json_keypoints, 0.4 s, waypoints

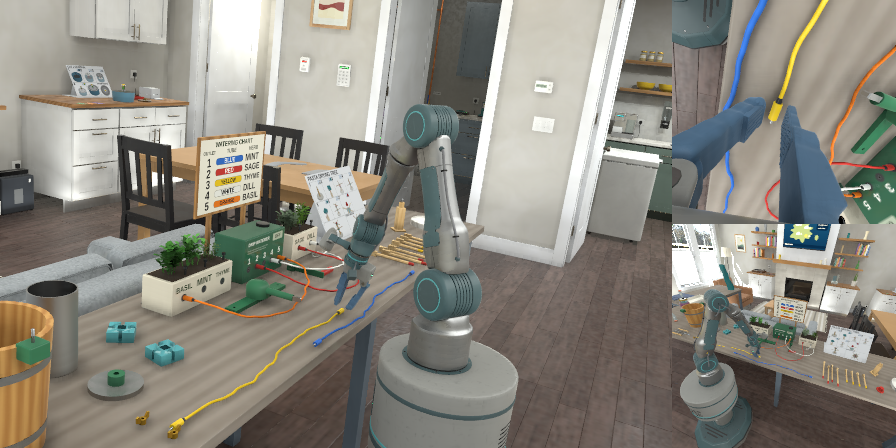R 395 -184 44, 27 -4 -96, 96 8 26, 24. Base. Camera -337 1434 743, 42 -87 -25, -88 -45 11
{"arm": {"points": [363.0, -179.4, 159.7, 373.9, -186.0, 38.3, 416.6, -182.4, 50.1]}, "base": [0.0, 0.0, 0.000]}

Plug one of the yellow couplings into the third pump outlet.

{"arm": {"points": [368.6, -178.6, 126.9, 382.2, -185.9, 6.4, 418.3, -185.7, 16.3]}, "base": [0.1, 0.2, 0.000]}
